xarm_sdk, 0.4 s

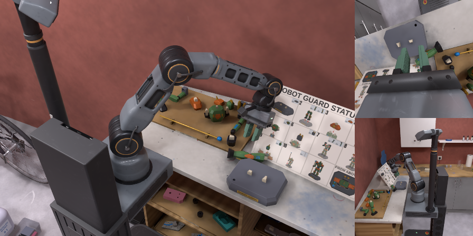R 329 -347 204, -45 4 -89, 11 99 -1, 23. Base. Camera -615 -714 1121, 62 45 -64, 56 -83 -4
arm.set_servo_cartesian([329.0, -347.0, 203.6, -179.5, -26.6, 173.5])
arm.set_gripper_position(205)
base.move(0.0, 0.0, 0.0)

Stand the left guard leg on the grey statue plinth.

arm.set_servo_cartesian([339.0, -340.9, 185.9, -187.1, -22.9, 188.0])
base.move(0.1, 0.0, 0.0)
